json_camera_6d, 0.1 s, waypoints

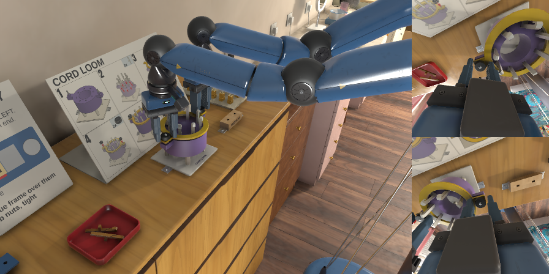R -15 -89 1029, -2 82 58, 64 -43 64, 33. L -106 -9 915, -2 81 58, 91 -23 35, 34. Camera 1676, 2 -82 -58
{"right": {"position": [-0.015, -0.089, 1.029], "rotation": [-0.769, -0.383, 0.512, 0.639, -0.433, 0.636], "gripper": 0.033}, "left": {"position": [-0.106, -0.009, 0.915], "rotation": [-0.421, -0.532, 0.734, 0.907, -0.233, 0.351], "gripper": 0.034}}

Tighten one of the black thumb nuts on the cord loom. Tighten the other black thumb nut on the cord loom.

{"right": {"position": [-0.016, -0.089, 1.029], "rotation": [-1.000, -0.024, -0.003, 0.011, -0.581, 0.814], "gripper": 0.034}, "left": {"position": [-0.106, -0.009, 0.914], "rotation": [-0.902, -0.258, 0.347, 0.432, -0.520, 0.737], "gripper": 0.035}}
